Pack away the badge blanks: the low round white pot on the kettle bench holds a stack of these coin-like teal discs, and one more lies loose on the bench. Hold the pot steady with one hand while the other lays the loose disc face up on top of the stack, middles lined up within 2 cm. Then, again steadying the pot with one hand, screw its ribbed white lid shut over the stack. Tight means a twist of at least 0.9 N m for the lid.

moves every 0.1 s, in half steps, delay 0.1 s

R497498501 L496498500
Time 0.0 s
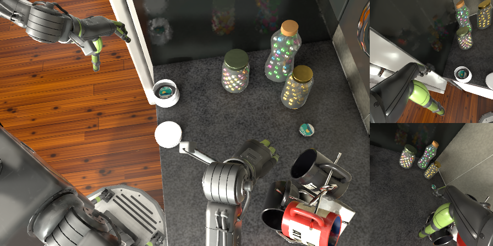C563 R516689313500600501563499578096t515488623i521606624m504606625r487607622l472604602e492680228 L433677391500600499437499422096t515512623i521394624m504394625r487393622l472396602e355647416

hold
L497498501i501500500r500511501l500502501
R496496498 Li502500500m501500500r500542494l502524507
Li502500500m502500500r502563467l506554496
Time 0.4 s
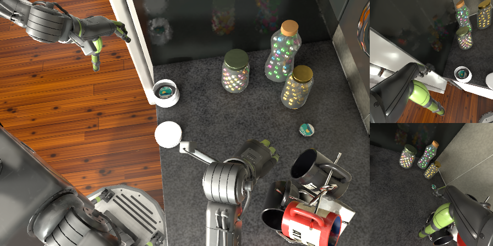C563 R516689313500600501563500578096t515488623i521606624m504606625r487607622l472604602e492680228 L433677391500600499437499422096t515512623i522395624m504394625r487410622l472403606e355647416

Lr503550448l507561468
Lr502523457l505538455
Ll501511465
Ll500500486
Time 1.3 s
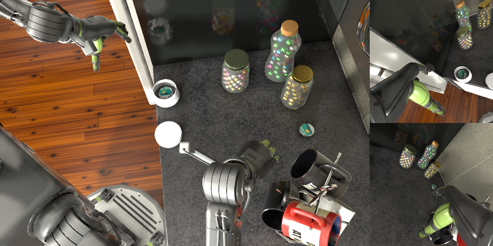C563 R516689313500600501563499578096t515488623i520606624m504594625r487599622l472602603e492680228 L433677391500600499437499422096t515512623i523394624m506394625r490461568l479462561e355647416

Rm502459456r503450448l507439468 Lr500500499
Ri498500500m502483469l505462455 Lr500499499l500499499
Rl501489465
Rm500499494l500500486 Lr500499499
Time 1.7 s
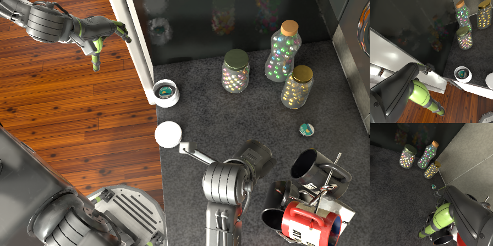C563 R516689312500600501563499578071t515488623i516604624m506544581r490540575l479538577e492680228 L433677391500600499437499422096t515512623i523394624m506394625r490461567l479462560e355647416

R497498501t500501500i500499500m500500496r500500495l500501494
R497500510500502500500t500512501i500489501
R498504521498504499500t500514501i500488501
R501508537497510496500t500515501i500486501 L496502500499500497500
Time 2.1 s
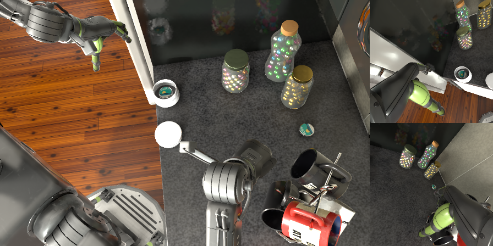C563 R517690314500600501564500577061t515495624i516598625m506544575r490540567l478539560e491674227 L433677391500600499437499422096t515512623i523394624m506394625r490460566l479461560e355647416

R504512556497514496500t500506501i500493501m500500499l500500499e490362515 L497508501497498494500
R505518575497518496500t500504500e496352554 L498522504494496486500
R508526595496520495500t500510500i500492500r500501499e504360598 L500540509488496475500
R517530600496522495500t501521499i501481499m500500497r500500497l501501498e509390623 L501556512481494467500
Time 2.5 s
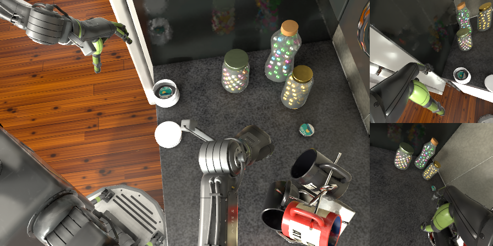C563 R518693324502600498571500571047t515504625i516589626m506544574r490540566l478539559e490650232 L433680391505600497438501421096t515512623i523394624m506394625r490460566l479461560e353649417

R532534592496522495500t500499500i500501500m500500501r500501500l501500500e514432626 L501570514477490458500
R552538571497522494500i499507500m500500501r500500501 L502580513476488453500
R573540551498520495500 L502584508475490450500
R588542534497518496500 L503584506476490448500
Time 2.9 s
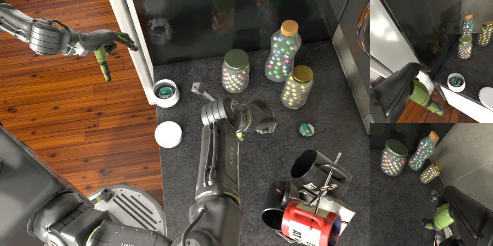C563 R525700343504600492581501558038t515511625i515584626m506544574r490540566l479539559e492633258 L436694395534593483445505417096t515512623i523394624m506394625r490460566l479461560e341666422

R598544525496518495500 L502584508476488448500
R601546523496518495500 L502580508476488453500
R602546521496518495500 L502572508477490458500e445582475
R599542519496516495500 L502558508482492465500e461564475
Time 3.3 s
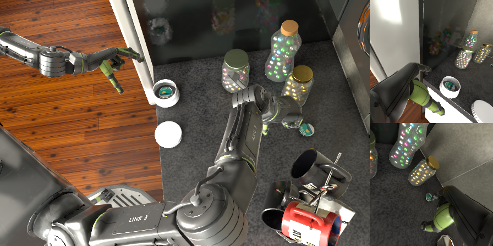C563 R546710350505599488588501547044t515506625i515587626m506544574r490540566l479539559e497637275 L438712396566570473455508411096t515512623i523394624m506394625r490460566l479461560e325689419

R586538517496514495500 L502540505488496475500
R568530514497512496500 L499522502494498486500
R548520508497508496500 L498508499
R529510502 L498500499
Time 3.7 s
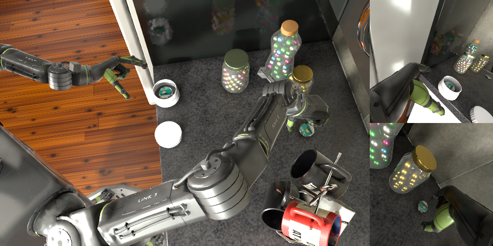C563 R564719354505599484593501538044t515506625i515587626m506544574r490540566l479539559e499647290 L439721397579553469459507409096t515512623i523394624m506394625r490460566l479461560e319699415

R511502501501502498500
hold
hold
hold
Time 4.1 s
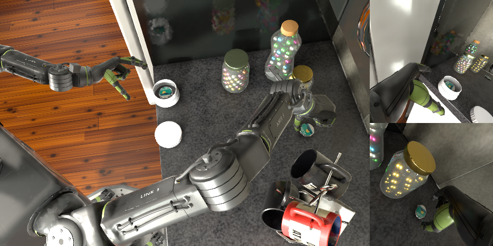C563 R568720355506599484593500536044t515506625i515587626m506544574r490540566l479539559e500650293 L439721397579553469460507409096t515512623i523394624m506394625r490460566l479461560e319699415

hold
hold
R497494496 L498496499
L496496498
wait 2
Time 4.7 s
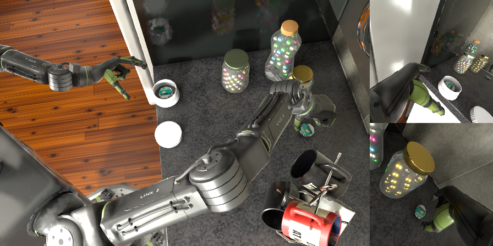C563 R568720354506599484593500536044t515506625i515587626m506544574r490540566l479539559e500649293 L439721397579553469460507409096t515512623i523394624m506394625r490460566l479461560e319699415

hold
R498498499503498499500 L506496497
R497496496506496501500 L514496494
R500496496510496503500 L528494490
R500496496512496504500 L540492485500498500500
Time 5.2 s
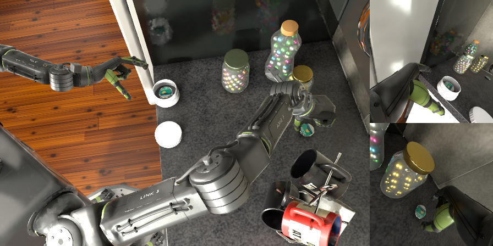C563 R568720354506599487593500538044t515506625i515587626m506544574r490540566l479539559e500649290 L441721397579553469459507409096t515512623i523394624m506394625r490460566l479461560e323701415

R500498496509496505500 L552490483
R500496496507496504500 L557490483e571512507
L552492483e566508504
L544492485e556506501
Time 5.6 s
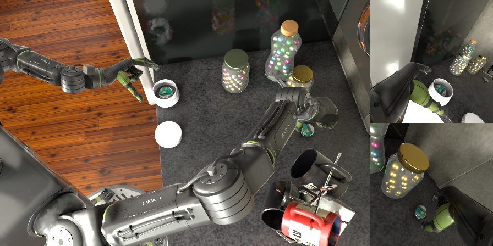C563 R568720354503600493592500540044t515506625i515587626m506544574r490540566l479539559e501650287 L451719394579553470460507409096t515512623i523394624m506394625r490460566l479461560e334703416

L531494489e541504499
L517496493e525502500
R496498500 L506496497499500497500e512502499
hold
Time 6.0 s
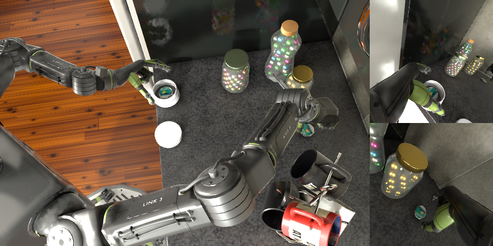C563 R569720354503600493592500540044t515506625i515587626m506544574r490540566l479539559e501650287 L459719391579553470460507409096t515512623i523394624m506394625r490460566l479461560e343704417

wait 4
R496496500
hold
L496498500
hold
hold
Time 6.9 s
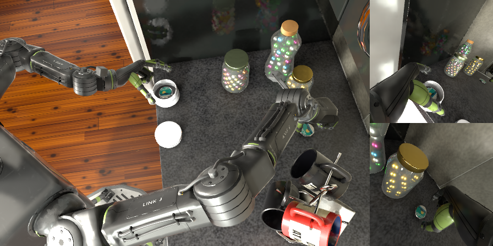C563 R568720354503600493592500540044t515506625i515587626m506544574r490540566l479539559e501650287 L459718391580552469460507409096t515512623i523394624m506394625r490460566l479461560e343704417

L498500499
R496508500e502512501 L498510499e503510499
R496524500e502530501 L498524499e503526499
R496538498e501542503 L496536500e502538501
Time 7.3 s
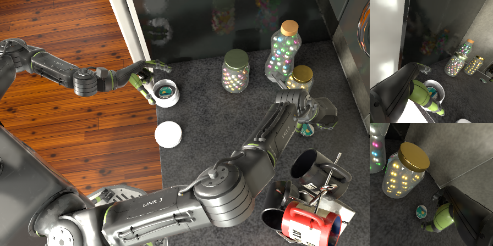C563 R568721354503600493592500540044t515506625i515587626m506544574r490540566l479539559e501651287 L459720391580552470460507409096t515512623i523394624m506394625r490460566l479461560e343705416

R498538499e499544502 L496538500e502542501
R498528499e499536502 L497530501e502534501
R497512501 L498514499
hold
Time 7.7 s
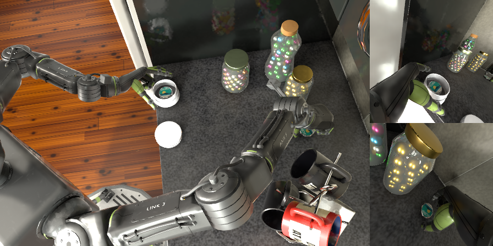C563 R568729354503600493592500540044t515506625i515587626m506544574r490540566l479539559e501660287 L459728391580552469460507409096t515512623i523394624m506394625r490460566l479461560e343714417

hold
hold
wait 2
L497502501
L497506501
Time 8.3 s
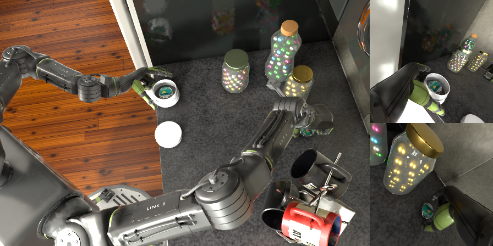C563 R568729354503600493592500540044t515506625i515587626m506544574r490540566l479539559e501660287 L459728391580552469460507409096t515512623i523394624m506394625r490460566l479461560e343714416

L497510501
L498510499
L498508499502500501500
L498508499
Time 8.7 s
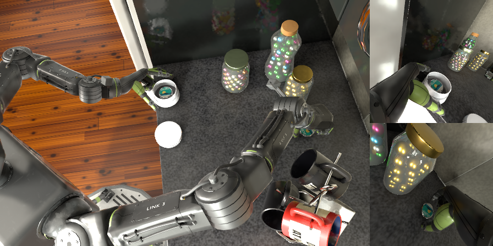C563 R568729354503600493592500540044t515506625i515587626m506544574r490540566l479539559e501660287 L459730391580552470460507409096t515512623i523394624m506394625r490460566l479461560e343715416

L498508499
L498510499
L498510499
L498498499
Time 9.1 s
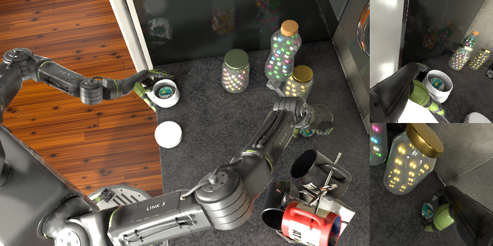C563 R568729354503600493592500540044t515506625i515587626m506544574r490540566l479539559e501660287 L459732391579553470460508409096t516513623i523394624m506394625r490460566l479461560e343716415

hold
L498498499
Lt499500500
hold
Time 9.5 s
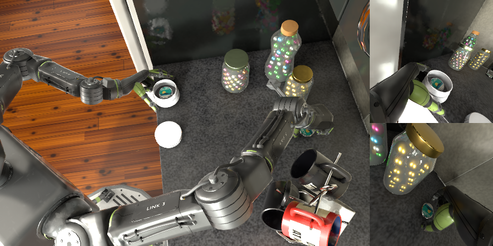C563 R568729354503600493592500540044t515506625i515587626m506544574r490540566l479539559e501660287 L459732391579553470460508409096t516513623i523394624m506394625r490460566l479461560e343716416

Lt498499500
Lt499495501i500508501m500505500
L498496499
L501494498t500492501i501507500m500505500
L503492499t500491501i501505500m500505500
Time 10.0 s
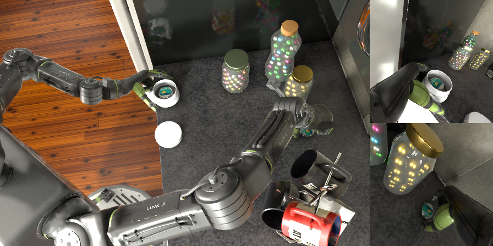C563 R568729354503600493592500540044t515506625i515587626m506544574r490540566l479539559e501660287 L459731391579553470460507409096t515511623i523402625m506398625r490460566l479461560e343716416

L505490498t501490501i500505500m500505500
L507488499t502490501i500506500m500505500
Lt500492501i500506500m500505500
L499494497t500492500i500506500m500505500
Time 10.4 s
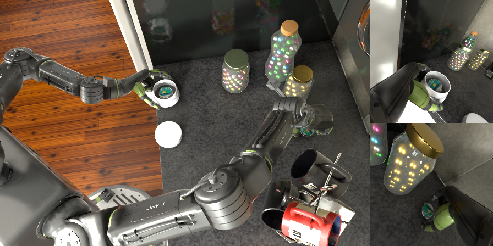C563 R568729354503600493592500540044t515506625i515587626m506544574r490540566l479539559e501660287 L461730391579553470460508409080t515501624i524409625m506404625r490460566l479461560e344715416

Lt500498500i500501500m500505500
Lm500505500
Lt501494501i500503500m500501500
Lt501484501i499507501m500504500r500500498l500500498
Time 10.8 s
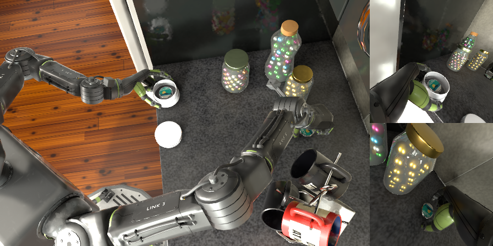C563 R568729354503600493592500540044t515506625i515587626m506544574r490540566l479539559e501660287 L461730390579553470460508409077t515500624i524410625m506408625r490460566l479461560e345715416

Lt501476500i499511500m500508499r500500497
Lt501475499i499513500m500511499r500500497l501500497
Lr500500497
Lr500500497l501499497
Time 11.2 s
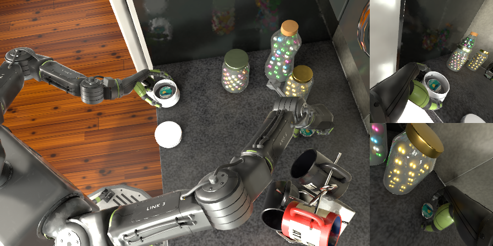C563 R568729354503600493592500540044t515506625i515587626m506544574r490540566l479539559e501660287 L461730390579553470460508409073t515497624i524411625m506409625r490460563l479461557e345715416

Lr500500497
Lr500500497l500500498
Lr500499497l500500498
Li499502501
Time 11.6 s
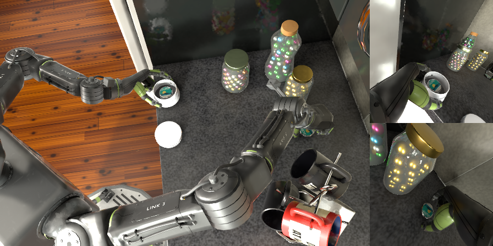C563 R568729354503600493592500540044t515506625i515587626m506544574r490540566l479539559e501660287 L461730390579553470460508409073t515497624i524411625m506409625r490460560l479460554e345715416

Li501491499
Li502491499
Lt500479499i503491498m500513499
Lt499483499i503491498m500516499
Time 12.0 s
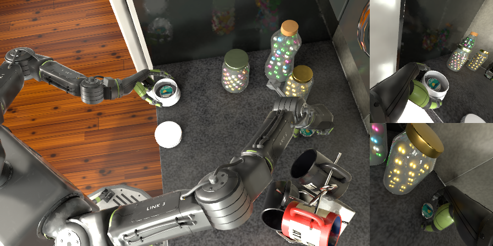C563 R568729354503600493592500540044t515506625i515587626m506544574r490540566l479539559e501660287 L461730390579553470460508409075t516493625i525402625m506404625r490459558l479460553e345715416

Li502491498
Li501491497
Li501491497
Li501491496m501517499
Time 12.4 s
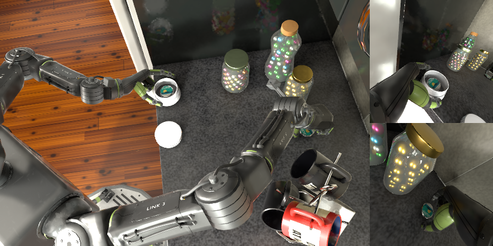C563 R568729354503600493592500540044t515506625i515587626m506544574r490540566l479539559e501660287 L461730390579553470460508409080t515493625i527392622m505405625r490459558l479460553e345715416

hold
hold
Li495494497
Li496491495
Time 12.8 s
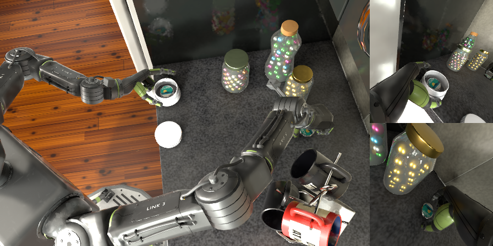C563 R568729354503600493592500540044t515506625i515587626m506544574r490540566l479539559e501660287 L461730390579553470460508409084t515493625i528383618m506405625r490459558l479460553e345715416

Li498491495
Li501493495
Li501494496
Lt500483499i500495496
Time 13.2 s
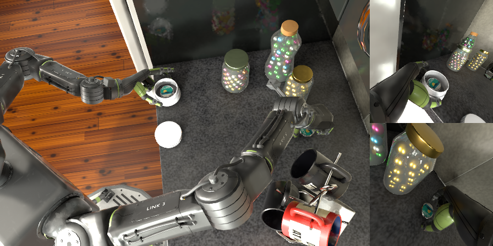C563 R568729354503600493592500540044t515506625i515587626m506544574r490540566l479539559e501660287 L461730390579553470460508409090t515493625i525372612m506405625r490459558l479460553e345715416

Li500495496
hold
hold
hold
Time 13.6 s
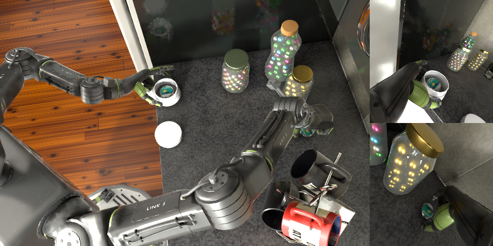C563 R568729354503600493592500540044t515506625i515587626m506544574r490540566l479539559e501660287 L461730390579553470460508409093t515493625i525366607m506405625r490459558l479460553e345715416

R496498500
R496504498
R498508499
R498508499
R496496498
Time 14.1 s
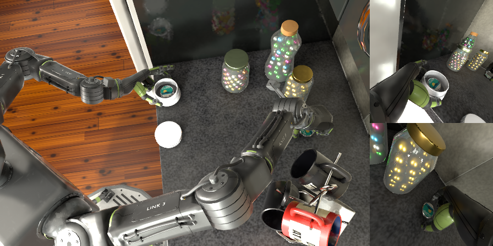C563 R568730354503600493592500540044t515506625i515586626m506544574r490540566l479539559e501660287 L461730390579553470460508409093t515493625i525366607m506405625r490459558l479460553e345715416

R496496498
hold
hold
hold
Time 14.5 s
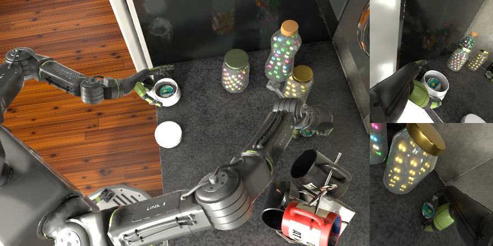C563 R568730354503600493592500540044t515506625i515587626m506544574r490540566l479539559e501660287 L461730390579553470460508409093t515493625i525366607m506405625r490459558l479460553e345715416

hold
Rt500504500i501497500
R496498503
R494498503t500504500i500497500
R491498504t500503500i500496500
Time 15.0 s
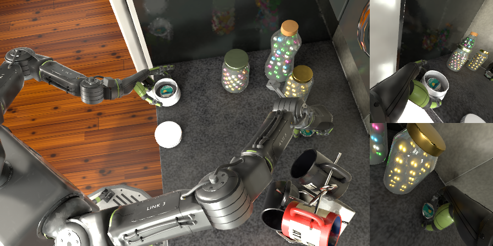C563 R568730354503600493592500540040t515509625i515585626m506544574r490540566l479539559e501660287 L461730390579553470460508409093t515493625i525366607m506405625r490459558l479460553e345715416

Rt500503500
R495496502t500503500i500496500
Rt500503500i500496500
Rt500503500i500496500
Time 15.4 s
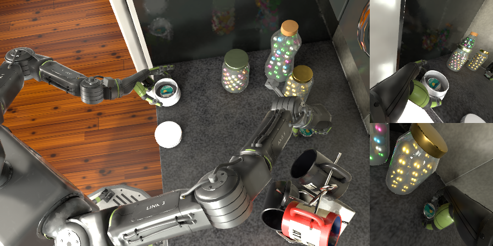C563 R567730355503600493592500540034t515513625i515581626m506544574r490540566l479539559e501660287 L461730390579553470460508409093t515493625i525366607m506405625r490459558l479460553e345715416

Rt500503500i500495500
Rt500504500i500495500
R498498499t500504500i500494500
Rt500504500i500494500
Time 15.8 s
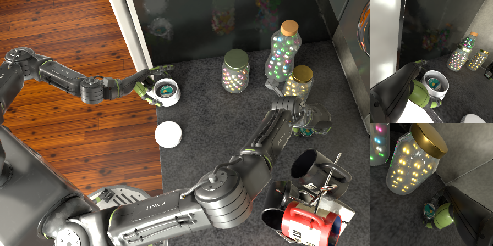C563 R567730355503600493592500540028t515516625i515576626m506544574r490540566l479539559e501660287 L461730390579553470460508409093t515493625i525366607m506405625r490459558l479460553e345715416

Rt500504500i500494500
Rt500501499i500497499
Rt500506499i501493499m500500499r500500499
Rt500511498i501488498m500500497r500500497l500500498
Rt501514498i502487497
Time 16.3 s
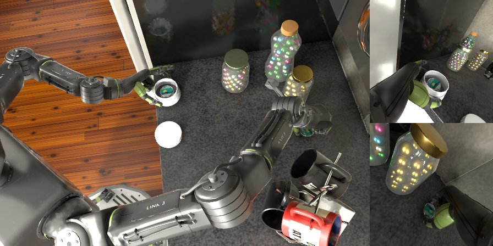C563 R567730355503600493592500540025t515519624i515573626m506544573r490540565l479539559e501660288 L461730390579553470460508409093t515493625i525366607m506405625r490459558l479460553e345715416

Rm500500497r500500497l501500497
Rt501514498i501486497m500500497r500500497
Rm500500497l501501497
Rt501515497m500500497r500500497
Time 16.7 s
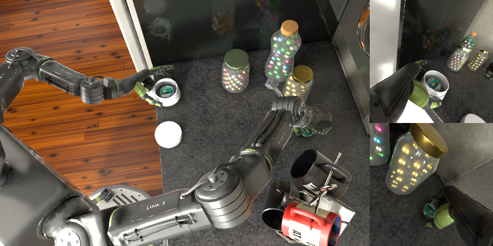C563 R567730355503600493592500540024t515519624i515572625m506544569r491540561l480539555e501660288 L461730390579553470460508409093t515493625i525366607m506405625r490459558l479460553e345715416

hold
Rm500500497r500500497l500500498
hold
Rt501514498m500500497r499501498l500500498
